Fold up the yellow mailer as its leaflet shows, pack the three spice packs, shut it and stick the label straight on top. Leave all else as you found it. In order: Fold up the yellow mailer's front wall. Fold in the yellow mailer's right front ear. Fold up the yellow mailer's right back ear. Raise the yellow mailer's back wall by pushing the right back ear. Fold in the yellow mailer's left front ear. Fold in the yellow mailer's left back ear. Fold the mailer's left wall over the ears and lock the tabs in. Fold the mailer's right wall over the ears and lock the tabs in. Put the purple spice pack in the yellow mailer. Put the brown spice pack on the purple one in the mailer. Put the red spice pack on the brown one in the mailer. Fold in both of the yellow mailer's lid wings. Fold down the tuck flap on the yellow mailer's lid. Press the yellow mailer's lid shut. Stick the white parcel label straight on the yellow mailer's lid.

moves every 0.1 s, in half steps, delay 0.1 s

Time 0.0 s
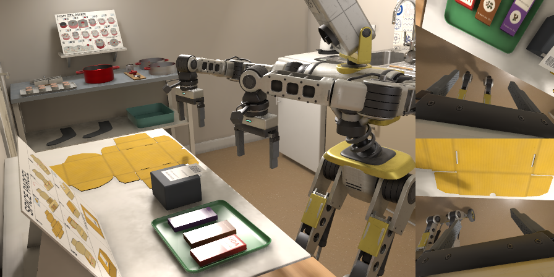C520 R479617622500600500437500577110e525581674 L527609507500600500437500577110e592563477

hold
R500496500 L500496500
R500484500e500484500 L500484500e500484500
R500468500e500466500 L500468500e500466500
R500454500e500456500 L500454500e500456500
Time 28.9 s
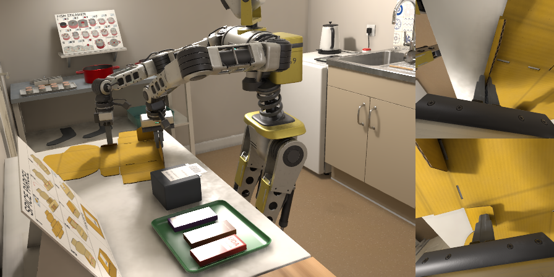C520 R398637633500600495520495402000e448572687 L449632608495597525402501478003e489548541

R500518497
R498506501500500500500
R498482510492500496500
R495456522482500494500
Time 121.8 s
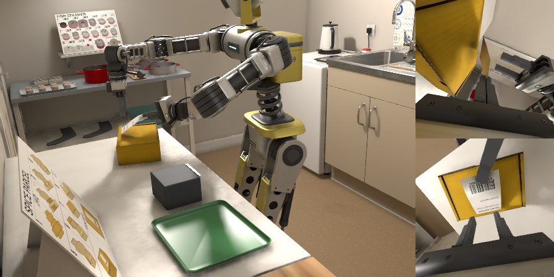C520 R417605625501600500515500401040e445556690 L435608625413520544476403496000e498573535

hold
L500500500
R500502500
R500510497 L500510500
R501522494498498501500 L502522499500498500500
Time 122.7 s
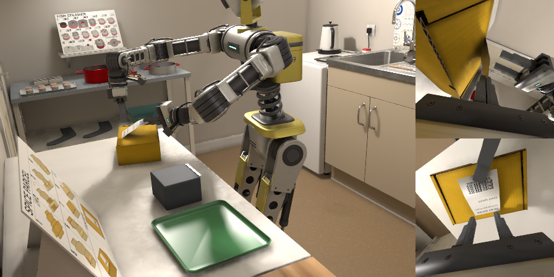C520 R417612623500600500516500401040e446560689 L436614625412520543476403496000e499577536

R499542496 L507524502
R500534497 L504520502
R500530500 L503512500
R500530500 L503506500
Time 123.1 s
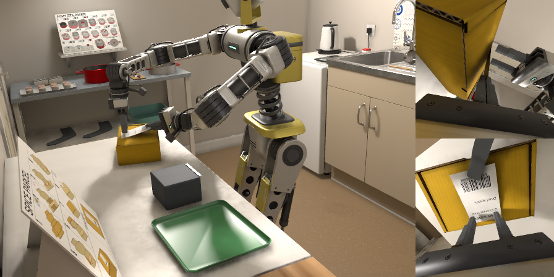C520 R417621622500600500517500401040e446564688 L437619625412520543476403496000e500580537

R500520500
L500500500500500500512
L500498500
L500496500
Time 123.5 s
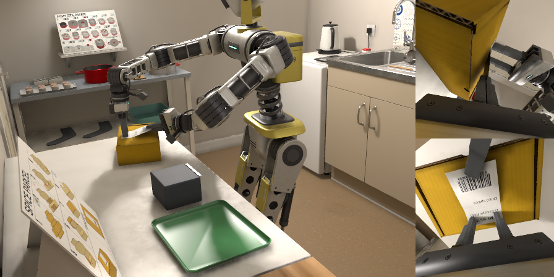C520 R417624622500600500517500401040e447565687 L437620625412520543476403496000e500581537

L511494494
L526492487
L533488468500502500500
L531484449500506500509
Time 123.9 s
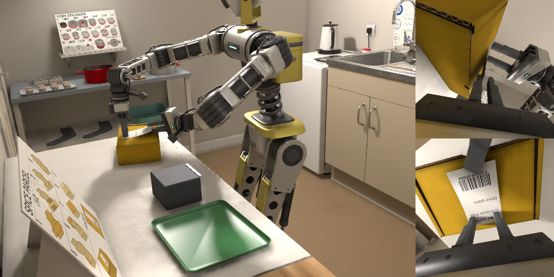C520 R417624622500600500517500401040e447565687 L440619624412520543476403496012e501580535

R510496502 L524478434500514500500
R525482506 L517470425501524502507
R543480509 L513464420501530502500
R556492509 L514464425503532500507
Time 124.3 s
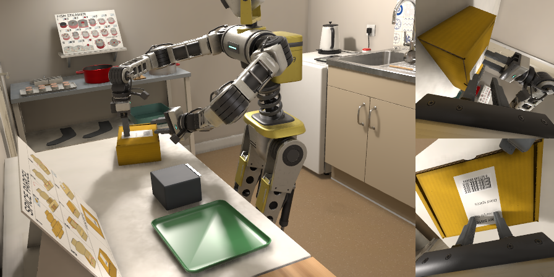C520 R419623623500600500517500401040e446565689 L445614611417519552476403498028e514572521

R542504507 L511474440500524500500
R517510505500500500500 L507488458499516498500e563508483
R501512502 L503490472500512500500
R500512500 L503492472500508500500
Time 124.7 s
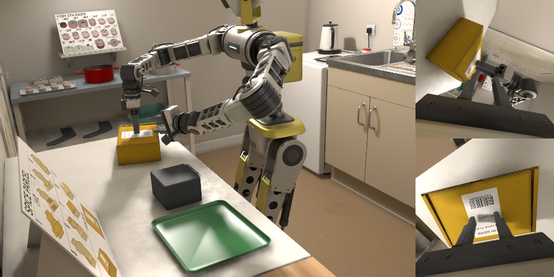C520 R427623624499600500517500401040e447566693 L447608598428519566476403502035e532568512

R499510498 L501488473500508500500
R500510500 L504488476500510500505
R500508500 L506486469500514500500
L507484461500516500500
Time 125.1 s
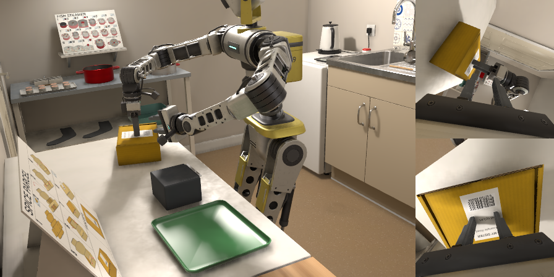C520 R427625624499600500517500401040e447567693 L448606592432519571476403504040e534562511

R510496502 L505486468500514500500
R524482504
R536478507 L502500499
R549490509
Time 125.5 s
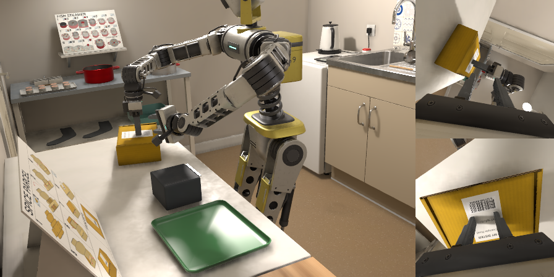C520 R429623624500600500517500401040e447566694 L449603586439520576477403506040e532552510

R538510508
R515524503
R503522500
hold
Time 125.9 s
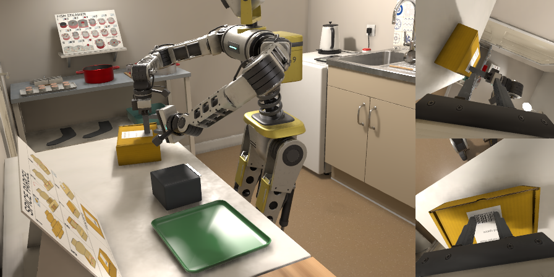C520 R437624625499600500517500401040e447567697 L449603586439519576477403506040e532552510

R500490500
R500474500
R500472500
R500486500
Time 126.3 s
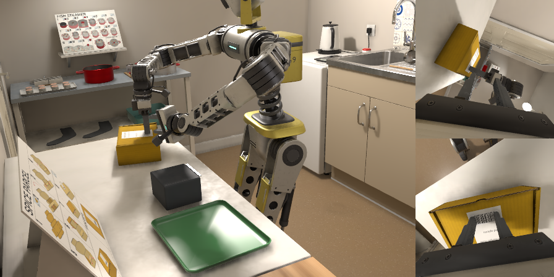C520 R437622625499600500517500401040e447566697 L449603586439519576477403506040e532552510

hold
R500500500
R500498500
R500478500
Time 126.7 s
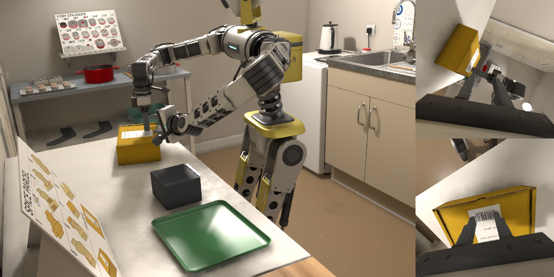C520 R437621625500600500517500401040e447566697 L449603586439519576477403506040e532552510

R498448501500500500504
R490428526500496500500e496458524
R479424560500492500506
R471434588500490500500
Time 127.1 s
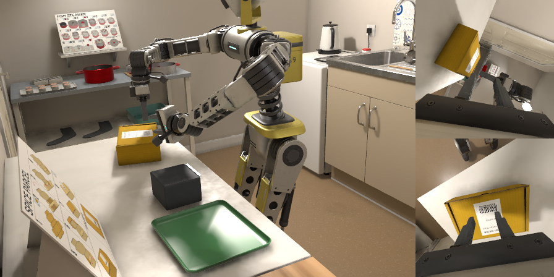C520 R435609629499600500519500402050e446561699 L449603585439519576477403506040e532552510

R465446600500488497506
R462454605500486497500
R461456608500486500504
R467462596501488502500
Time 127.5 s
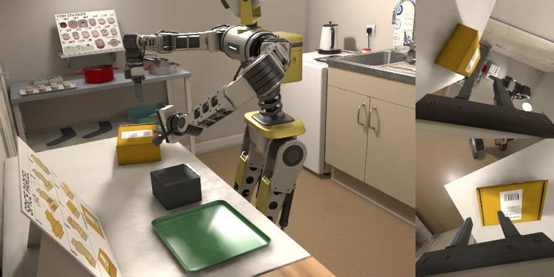C520 R428597651500600499528499404060e450555716 L449603586439519576477403506040e533552510

R473468575502490499500
R482480545
R492492519
hold
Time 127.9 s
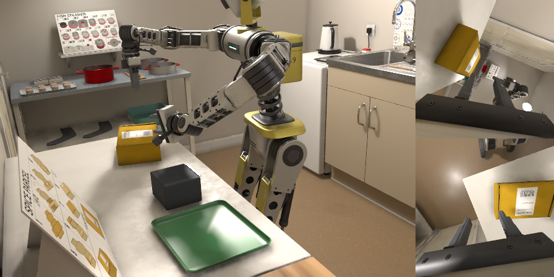C520 R423592665500600499533499406060e456552727 L449603586439519576477403506040e533552510

hold
hold
hold
hold
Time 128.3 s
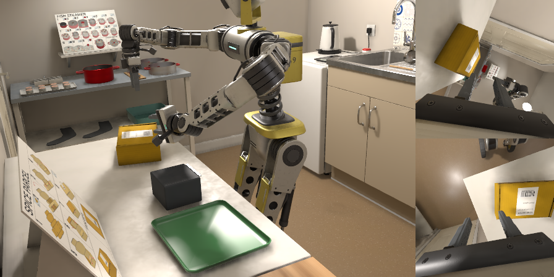C520 R423592665500600500533500406060e456552728 L449603586439519576477403506040e533552510

hold
hold
hold
hold
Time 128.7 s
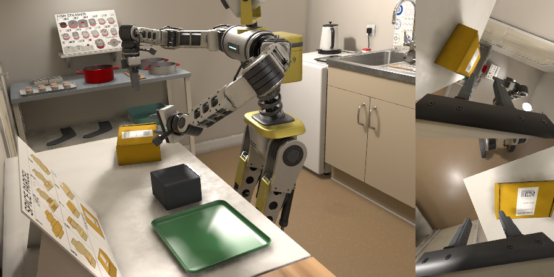C520 R423592665500600500533500406060e456552728 L449603586439519576477403506040e533552510

done
